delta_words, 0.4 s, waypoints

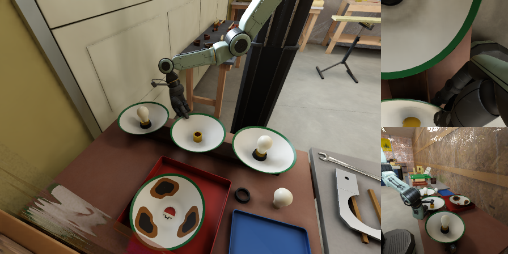R -26 557 660, 51 40 -76, -9 91 41, 3, tips 19 41 148, 35 60 150, 6 66 150, -14 52 67. Base. Camera 1460, 0 69 73, 100 1 0

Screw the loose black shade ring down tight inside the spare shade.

R left 5 up 5 away 7 tipaway 0 open 23t500493501i497517500m501512500r501496512 B500500500
